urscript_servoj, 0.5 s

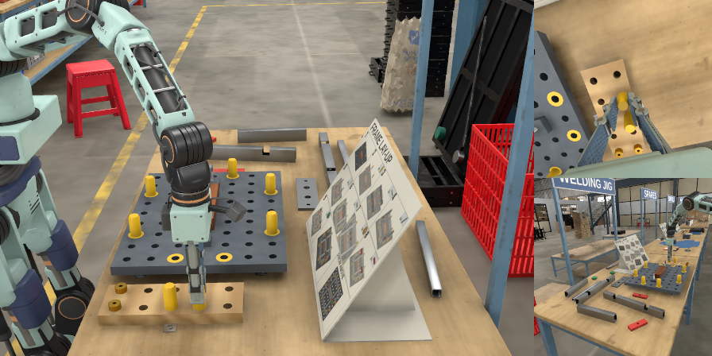R joints 29 66 -25 64 28 55 -57, 504 -423 886, 0 0 -100, 0 -100 0, 23. Torso joints 450. Base. Camera 634 -1331 1523, 0 91 -42, 100 -1 -2
servoj([0.5036, 1.1601, -0.4411, 1.1151, 0.4971, 0.9675, -0.9883])
rq_move(213)
set_torso([0.450])
set_base([0.000, 0.000, 0.0000])

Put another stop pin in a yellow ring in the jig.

servoj([0.4282, 1.0483, -0.4856, 1.2003, 0.4994, 1.0089, -0.9682])
rq_move(233)
set_torso([0.452])
set_base([0.000, 0.000, -0.0001])
